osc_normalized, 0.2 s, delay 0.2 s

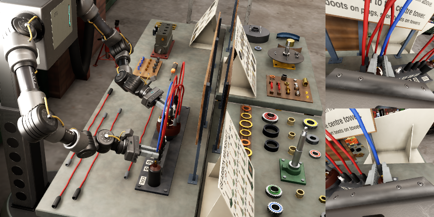R 620 -316 168, 93 24 -27, 25 -97 0, 15. L 620 7 174, 90 -33 -28, -35 -94 0, 15. Base. Camera 810 -1589 1219, -11 83 -55, 98 18 7

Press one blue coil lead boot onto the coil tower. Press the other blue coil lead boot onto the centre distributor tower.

[0.000, 0.002, -0.068, 0.000, 0.000, 0.000, 0.99, 0.003, 0.001, -0.070, 0.000, 0.000, 0.000, 1.00, 0.000, 0.000, 0.000]
